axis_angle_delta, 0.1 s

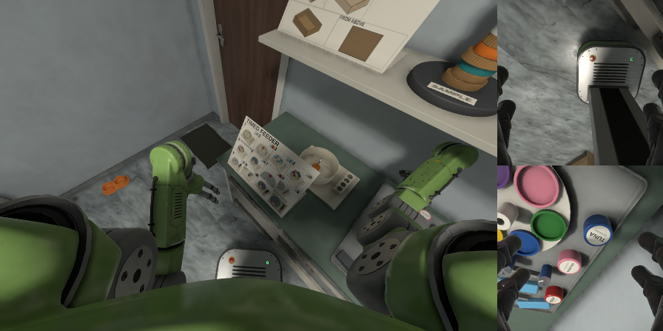R 422 -692 134, -8 -25 -96, 95 -31 0, 107, tips 18 -61 146, 18 61 147, -18 60 147, -18 -60 147. L 325 211 210, 0 0 -100, 0 -100 0, 126, tips 18 74 147, 18 -74 147, -18 -74 147, -18 74 147. Base. Camera 101 2 808, 53 3 -85, 6 -100 0

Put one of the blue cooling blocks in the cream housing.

right position: -1.9 -3.5 0.4; rotation: -0.45 0.10 -0.89 3.9; gripper: 10.7; thumb: 0.0 -0.1 0.0; middle: 0.0 0.0 0.0; ring: 0.0 0.0 0.0
left position: 0.0 0.0 0.0
base: 0.0 0.0 0.0
